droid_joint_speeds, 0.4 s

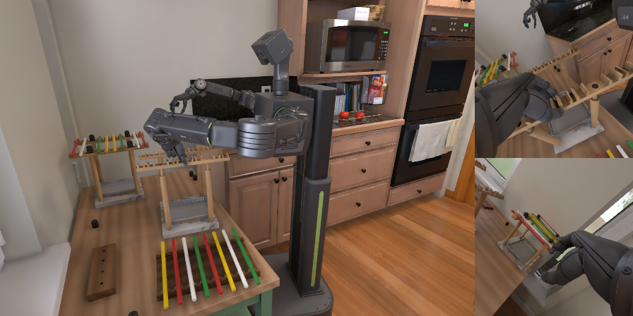R joints 130 95 -112 101 114 -52 -27, 492 -429 351, 33 19 -92, 81 44 38, 37, tips 12 14 105, 20 64 105, 5 64 106, -8 33 55, -18 32 50. L joints 101 56 -97 95 136 -76 -40, 454 179 286, -33 -7 -94, -15 99 -2, 16, tips 12 -25 105, 19 -54 106, 5 -54 105, -9 -35 48, -18 -35 43. Torso joints 698. Base. Camera 416 1066 614, -16 -92 -35, -98 17 -2

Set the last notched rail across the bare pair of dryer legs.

[0.00, 0.00, 0.00, 0.00, 0.00, 0.00, 0.00, 0.54, 0.000, 0.000, 0.000, 0.000, 0.000, 0.000, 0.000, 0.000, 0.000, 0.000, 0.000, 0.000, 0.000, 0.000, 0.000, -0.13, 0.01, -0.01, 0.02, -0.06, 0.09, -0.07, 0.98, 0.000, 0.000, 0.000, 0.000, 0.000, 0.000, 0.000, 0.000, 0.000, 0.000, 0.000, 0.000, 0.000, 0.000, 0.000, 0.000, 0.000, 0.000, 0.000]
